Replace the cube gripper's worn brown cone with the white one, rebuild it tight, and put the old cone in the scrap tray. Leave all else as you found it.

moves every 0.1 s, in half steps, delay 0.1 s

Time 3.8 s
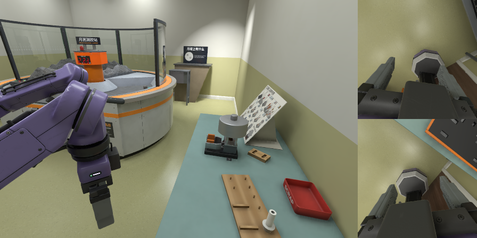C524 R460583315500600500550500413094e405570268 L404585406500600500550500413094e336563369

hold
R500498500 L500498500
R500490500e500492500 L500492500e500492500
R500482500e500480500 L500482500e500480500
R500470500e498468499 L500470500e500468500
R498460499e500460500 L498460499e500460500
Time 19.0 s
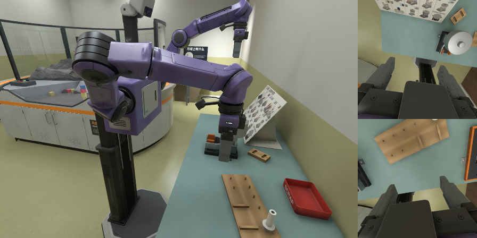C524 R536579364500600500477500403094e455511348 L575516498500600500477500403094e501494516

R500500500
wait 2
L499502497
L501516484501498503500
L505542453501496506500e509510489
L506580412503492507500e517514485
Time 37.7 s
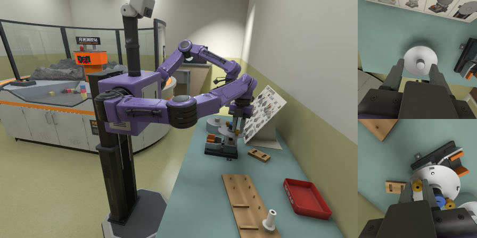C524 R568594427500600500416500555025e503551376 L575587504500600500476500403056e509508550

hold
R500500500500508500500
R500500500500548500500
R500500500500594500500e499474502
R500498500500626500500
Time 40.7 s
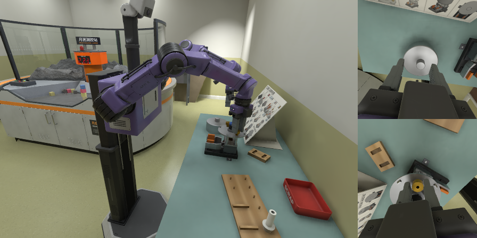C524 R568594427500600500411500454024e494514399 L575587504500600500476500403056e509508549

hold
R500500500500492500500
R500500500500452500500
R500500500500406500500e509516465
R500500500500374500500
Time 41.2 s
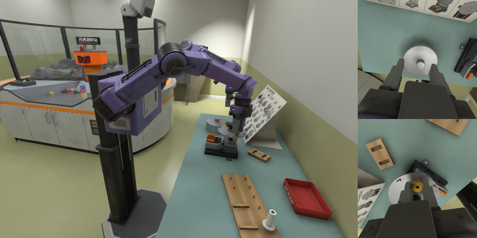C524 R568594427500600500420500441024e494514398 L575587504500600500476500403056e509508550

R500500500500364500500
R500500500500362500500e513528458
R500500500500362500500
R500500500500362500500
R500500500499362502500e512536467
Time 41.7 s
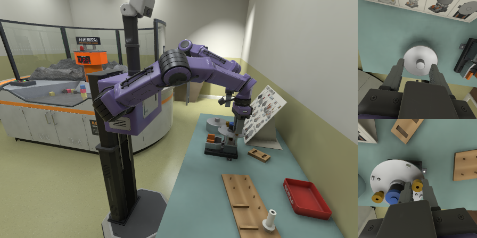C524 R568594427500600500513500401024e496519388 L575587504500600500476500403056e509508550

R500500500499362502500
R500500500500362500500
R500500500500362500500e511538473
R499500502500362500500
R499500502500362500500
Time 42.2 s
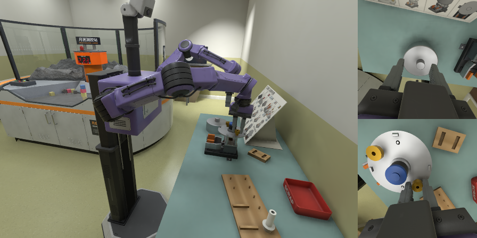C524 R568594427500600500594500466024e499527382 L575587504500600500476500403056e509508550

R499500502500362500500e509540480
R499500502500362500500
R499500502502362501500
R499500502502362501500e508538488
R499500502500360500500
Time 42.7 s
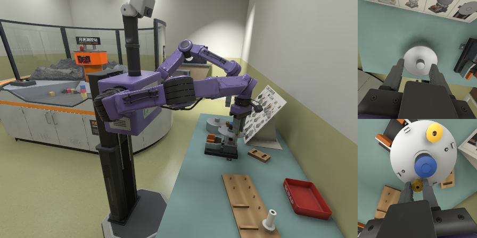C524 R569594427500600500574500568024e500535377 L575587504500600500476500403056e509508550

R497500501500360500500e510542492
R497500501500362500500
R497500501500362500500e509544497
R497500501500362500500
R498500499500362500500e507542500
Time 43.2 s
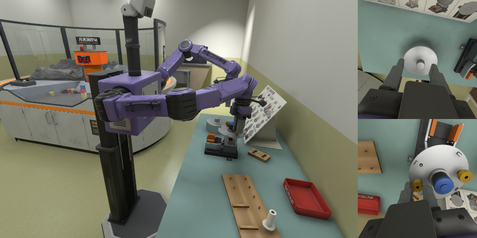C524 R569594427500600500474500596024e502544375 L575587504500600500476500403056e509508550

R498500499500370500500
R498500499500410500500
R498500499500456500500
hold
hold
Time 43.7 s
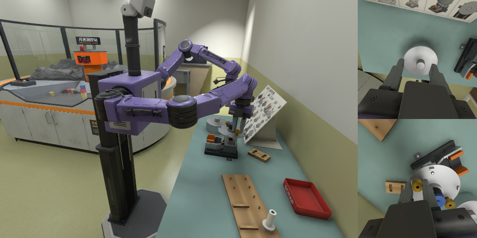C524 R568594427500600500416500555024e503551375 L575587504500600500476500403056e509508550

hold
R498500499500500500515
R498500499500500500505
hold
hold
R500500500500526500500
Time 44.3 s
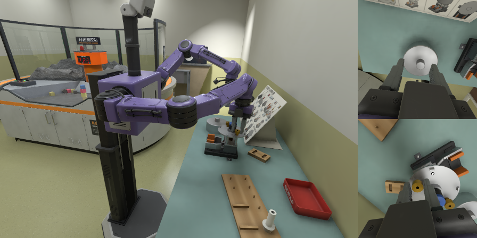C524 R568594427500600500416500554029e503551375 L575587504500600500476500403056e509508550

R500500500500572500500e498484499
R500500500500614500500
R500500500500634500500e496466502
R500500500500638500500
R500498500500638500500e493466503
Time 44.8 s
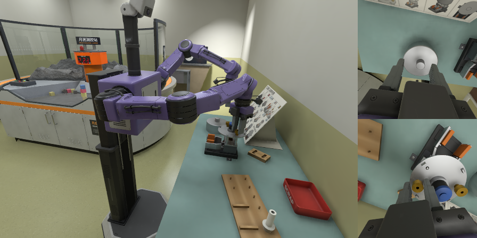C524 R568594427500600500460500592029e502546375 L575587504500600500476500403056e509508550

R500498500500638500500
R498500499500638500500
R498500499500638500500e493462510
R500498500500638500500
R499498502500638500500
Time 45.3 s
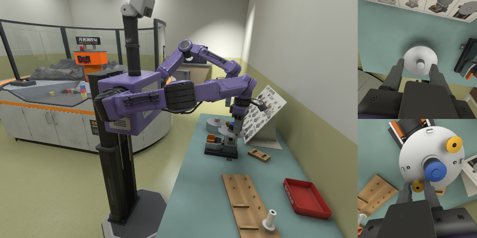C524 R568594427500600500563500578029e501537377 L575587504500600500476500403056e509508550

R500498500500638500500e493464514
R500500500500638500500
R500500500500638500500
R500500500500638500500e490464522
R500498500500638500500
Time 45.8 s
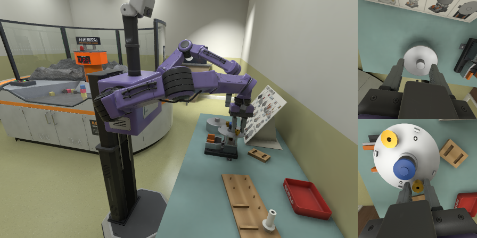C524 R568594427500600500598500480029e499529381 L575587504500600500476500403056e509508550

R500500500500638500500
R500498500501638498500e490468525
R498500499501638498500
R498500499500638500500
R498500499502638501500
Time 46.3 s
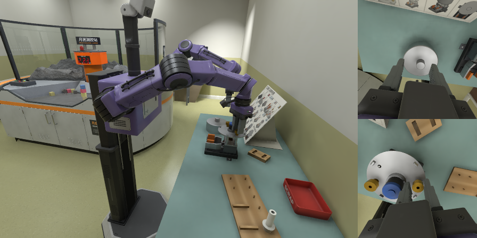C524 R568594427500600500528500404029e497521387 L575587504500600500476500403056e509508550

R500498500500638500500e490474537
R500498500500638500500
R500500500500638500500
R500500500500612500500
R500500500500566500500
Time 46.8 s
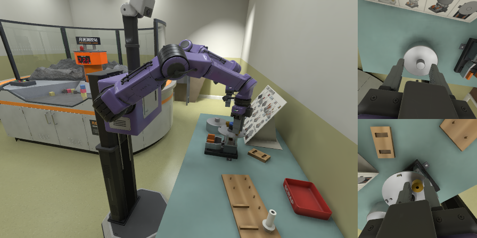C524 R568594427500600500427500431029e494515396 L575587504500600500476500403056e509508550

R500498500500524500471
hold
hold
hold
R500500500500474500500
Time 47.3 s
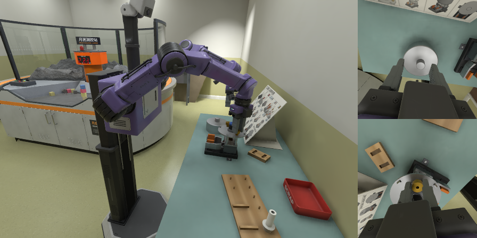C524 R568594427500600500411500455024e494514399 L575587504500600500476500403056e509508550

R500500500500428500500e506512470
R500500500500388500500
R500500500500368500500
R500500500502362501500e512528457
R500500500502362501500
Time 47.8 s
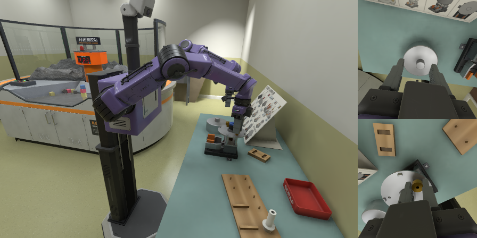C524 R568594427500600499450500413024e495516393 L575587504500600500476500403056e509508550

R500500500500362500500
R500500500500362500500e512534465
R500500500500362500500
R500500500500362500500
R500500500500362500500e512538472
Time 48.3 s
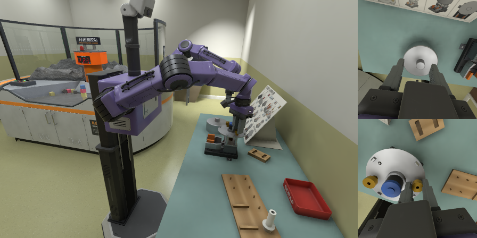C524 R568594427500600500554500416024e497523385 L575587504500600500476500403056e509508550

R499500502500362500500
R499500502500362500500
R499500502500362500500e509538480
R499500502500362500500
R499500502500362500500e510544482
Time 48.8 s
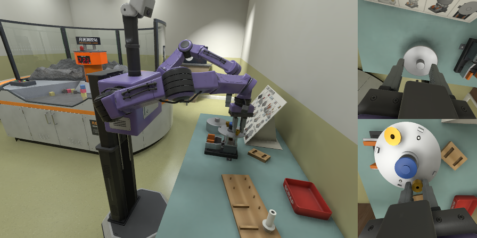C524 R568594427500600500600500509024e499531379 L575587504500600500476500403056e509508550

R499500502500360500500
R499500502500360500500
R497500501499362502500e507542490
R497500501499362502500
R497500501499362502500
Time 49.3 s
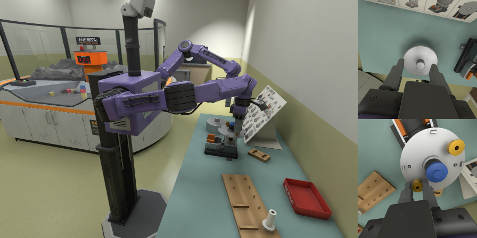C524 R569594427501600500538500593024e501540376 L575587504500600500476500403056e509508550

R497500501500362500500e508538498
R498500499500362500500
R498500499500362500500e506542499
R498500499500388500500
R498500499500434500500
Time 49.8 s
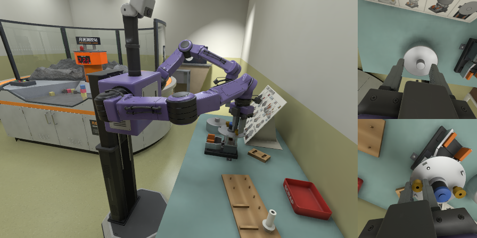C524 R569594427500600500435500576024e503549375 L575587504500600500476500403056e509508550

hold
hold
hold
R498500499500500500515
R498500499500500500505
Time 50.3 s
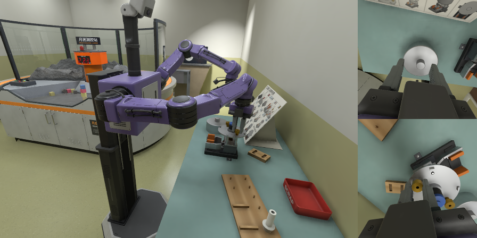C524 R568594427500600500416500555024e503551375 L575587504500600500476500403056e509508550

R498500499500508500500
R500500500500548500500
R500500500500594500500e499474502
R500498500500626500500
R500500500500636500500e496466502
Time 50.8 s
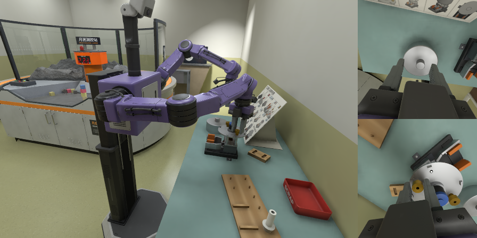C524 R568594427500600500433500574029e503549375 L575587504500600500476500403056e509508550

R500498500500638500500
R500500500500638500500e493468503
R500498500500640500500
R499500502500638500500
R500498500500638500500e492462509
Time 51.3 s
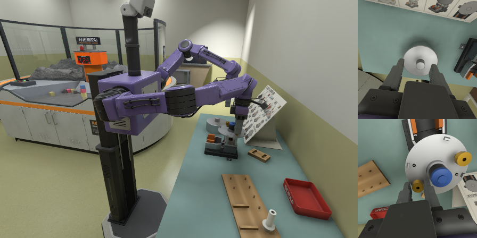C524 R568594427500600500535500594029e502541376 L575587504500600500476500403056e509508549

R500500500500638500500
R500500500500638500500
R500500500500638500500e490464515
R498498499500638500500
R497498501500638500500
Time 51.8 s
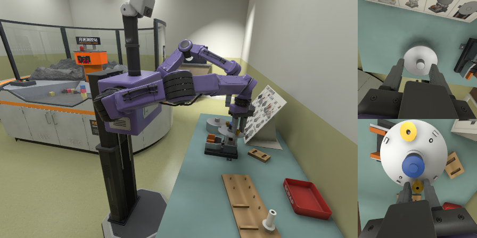C524 R569594427500600500599500513029e500532379 L575587504500600500476500403056e509508550

R500498500500638500500e490464522
R500500500500638500500
R500500500500638500500e492472523
R500500500500638500500
R500500500500638500500
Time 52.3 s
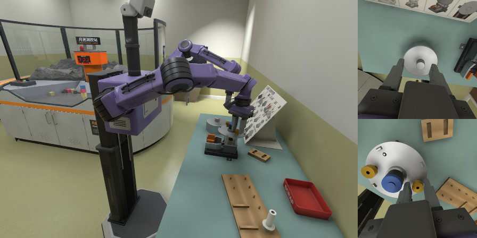C524 R568594427500600500557500418029e498524385 L575587504500600500476500403056e509508550

R500500500500638500500
R500498500501638498500e488470533
R498498499501638498500
R498500499500638500500
R500500500500630500500
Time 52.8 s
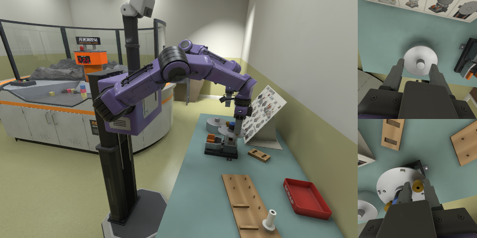C524 R568594427500600500453500412029e495516392 L575587504500600500476500403056e509508549

R500498500500590500500e493488524
R500498500500544500472
hold
hold
hold
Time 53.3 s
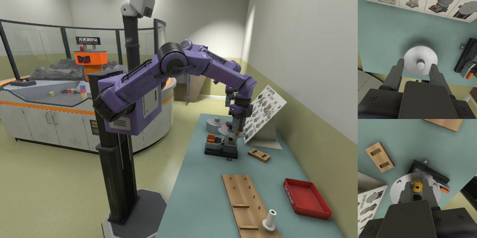C524 R568594427500600500411500455023e494514398 L575587504500600500476500403056e509508550

R501500498500492500500
R501500498500450500500
R501500498500406500500
R501500498500374500500
R501500498500364500500e512526457
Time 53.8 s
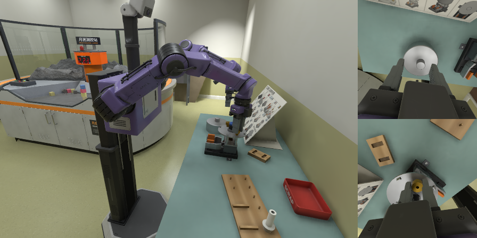C524 R568594427500600500426500433023e494515396 L575587504500600500476500403056e509508550

R501500498500362500500
R500500500500362500500
R500500500500362500500e513534463 L500500500
R500498500500362500500
R502498501500362500500
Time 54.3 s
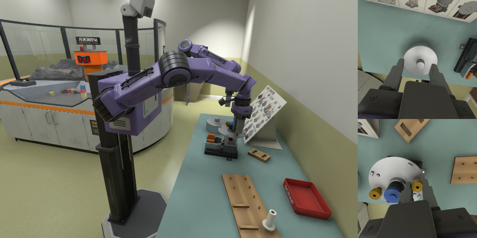C524 R568594427500600500524500403023e497521387 L575587504500600500476500403056e509508550

R502498501500362500500e512538472
R502498501500362500500
R501498503500362500500
R499498502500362500500e509536480
R499498502500362500500
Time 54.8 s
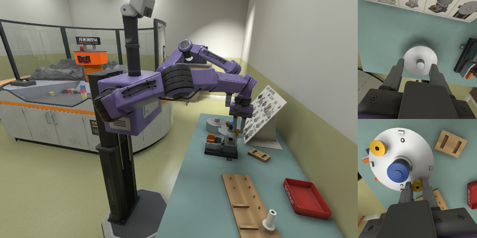C524 R568594427500600500597500476023e499529381 L575587504500600500476500403056e509508550

R499498502500362500500e510542482
R499496502500360500500
R499496502502360501500
R499496502502362501500e508538491
R497496501500362500500
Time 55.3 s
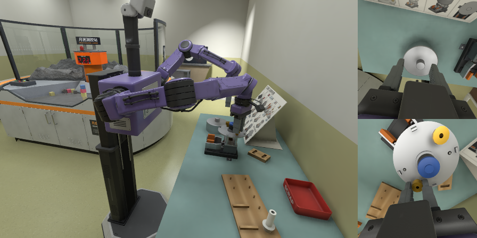C524 R569594427500600500565500576023e501537377 L575587504500600500476500403056e509508550

R497496501500362500500e507542493
R497496501500362500500
R497496501500362500500
R497496501500362500500e504540498
R498500499500370500500
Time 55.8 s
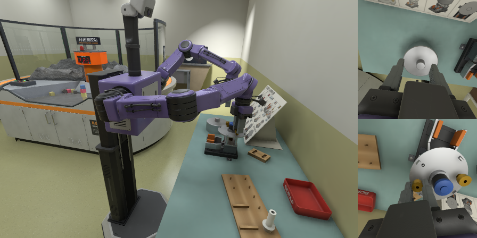C524 R569593427500600500463500593023e502546376 L575587504500600500476500403056e509508550

R498500499499410502500
R498500499499456502500
hold
hold
hold
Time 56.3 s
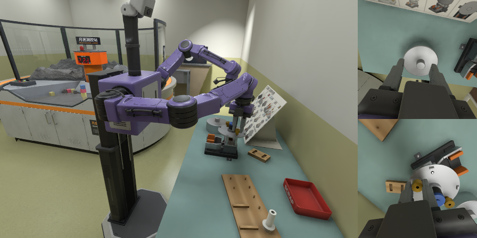C524 R569593427500600500416500555023e503551376 L575587504500600500476500403056e509508550

R498476499500500500500
R498452499
R498434499
R497434498500508500500e497468508
R492450483500544500500
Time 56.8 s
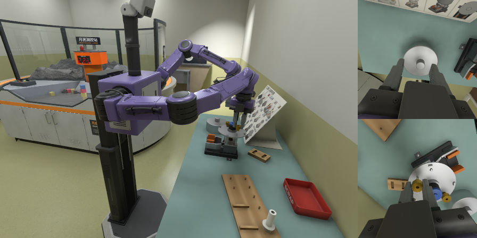C524 R568585427500600500416500555023e503545377 L575587504500600500476500403056e509508550

R488470463500586500500
R485492451500614500500
R482508447500624500500e473468458
R484522453502624501500e475482459
R485532458502626501500e474486461
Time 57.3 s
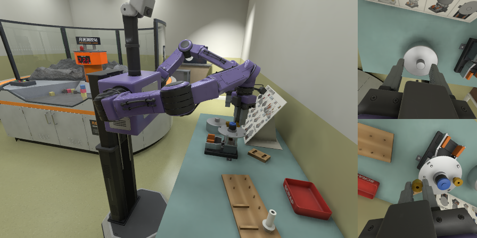C524 R566581419500600500465500593023e498538371 L575587504500600500476500403056e509508550

R486538459500626500500e475482466
R486544459500626500500e475482469
R486542459500624500500e476482472
R486542459500624500500e478484476
R486542459500624500500e478484478
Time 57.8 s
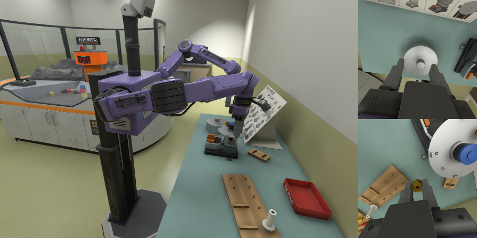C524 R563590410500600500559500581023e493535363 L575587504500600500476500403056e509508550

R486542459500626500500e479484481
R486542459502626501500
R486542459502626501500
R485542458500626500500e482482488
R484544460500624500500e483484489
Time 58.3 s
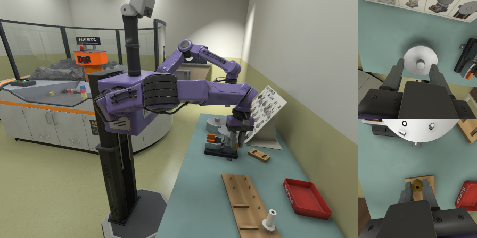C524 R559600401500600500600500495023e488531358 L575587504500600500476500403056e509508550

R485544461500624500500e484486492
R486542459500624500500e488484497
R486542459500626500500e488482499
R486542459500626500500e490482501
R486542459500626500500e493484503
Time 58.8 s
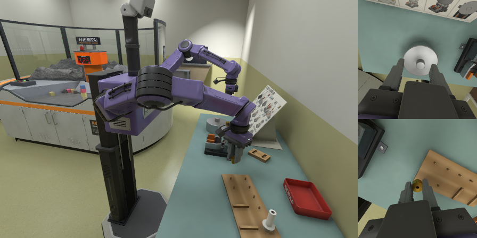C524 R556610392500600500551500414023e484527357 L575587504500600500476500403056e509508550

R487540462500618500500
R491526474500582500500
R496512488
hold
hold
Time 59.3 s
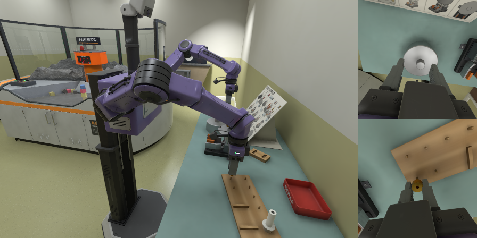C524 R554617385500600500478500402023e484524358 L575587504500600500476500403056e509508550

hold
R498510499
R498522499
R498532499
R500534500
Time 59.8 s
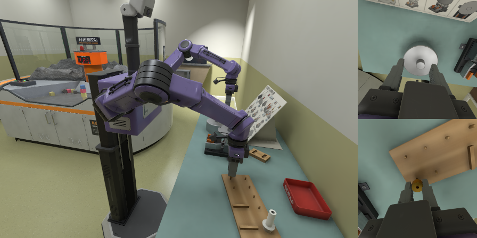C524 R553620385500600500478500403023e484525358 L575587504500600500476500403056e509508550

R500524500501500498500
hold
hold
hold
hold
R500504500501500503515
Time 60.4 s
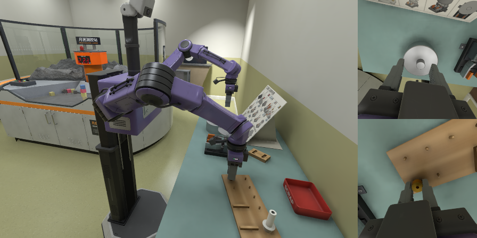C524 R554623385501600500478500403023e485526358 L575587504500600500476500403056e509508550

R500504500500500500511
R500502500500500500500
hold
R499484502
R499462502
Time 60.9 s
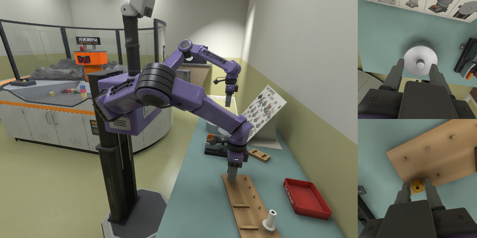C524 R554623385500600500478500403034e485526358 L575587504500600500476500403056e509508550

R502440516500508500500e488474507
R505430539500524500500e494466523
R508426563500536500500e502460540
R510426574500544500500
R511426577502544501500
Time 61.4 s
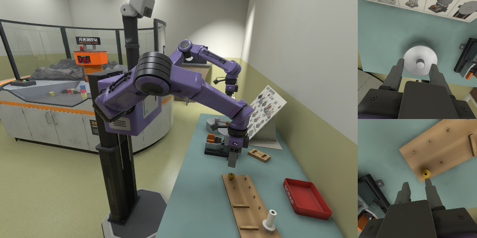C524 R555609392501600500463500407034e484520362 L575587504500600500476500403056e509508550

R511428577502544501500
R511428577502544501500
R510430579500546500500e505466564
R511432580500546500500
R512434583500544500500
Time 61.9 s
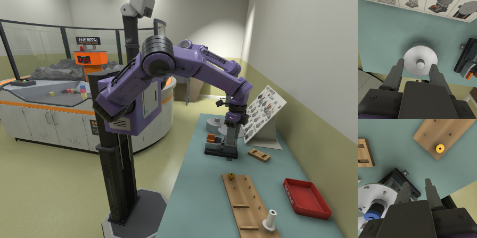C524 R557593410500600500432500426034e485510376 L575587504500600500476500403056e509508550

R512440585500544500500
R512450590500544500500
R513460595500544500500e512496575
R513470598502544501500
R514480601502544501500
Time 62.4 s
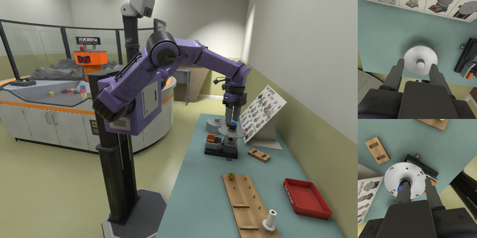C524 R560581430500600499411500454034e487506393 L575587504500600500476500403056e509508550

R514490601500544500500
R512510590501538498500
R509538569501530498500
R506564541501518498500
R503582517e520528513
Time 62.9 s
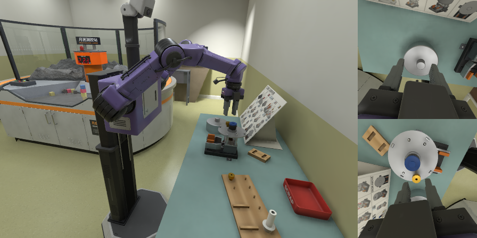C524 R563583450500600500402500482034e490510410 L575587504500600500476500403056e509508550

R502572504e516522501
R500544500
R498516499500500500500
hold
hold
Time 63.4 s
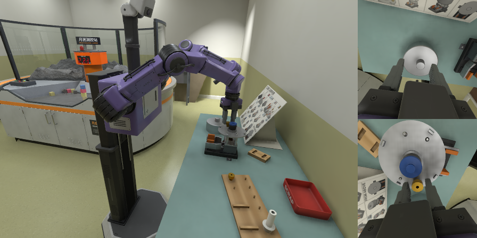C524 R564594451500600500401500485034e494515412 L575587504500600500476500403056e509508550

hold
R501498498500500500466
hold
hold
hold
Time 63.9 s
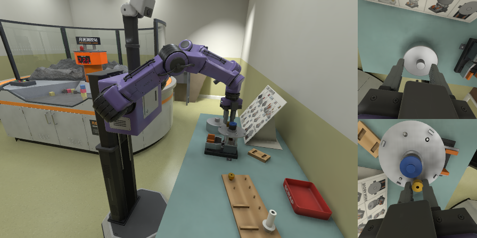C524 R564594451500600500401500485024e494515412 L575587504500600500476500403056e509508550

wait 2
R498498499500452500500
R500498500500404500500
R500498500500370500500e517518461
R500498500500362500500
R498498499502362501500
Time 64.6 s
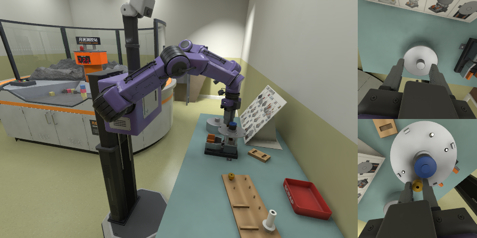C524 R564594451500600499426500433024e495516408 L575587504500600500476500403056e509508550

R498498499502362501500e518526459
R498498499500362500500
R498498499500362500500
R498498499500362500500e517536468
R498498499500362500500
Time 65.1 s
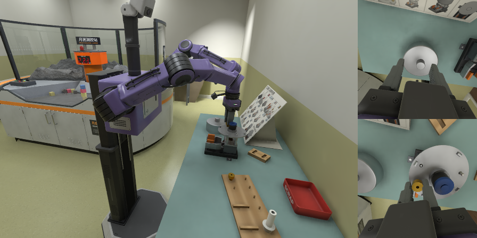C524 R564594451500600500525500403024e499522400 L575587504500600500476500403056e509508550

R498498499500362500500
R498498499500362500500e516538477
R498498499500362500500
R498498499500362500500
R498498499500362500500e514540483
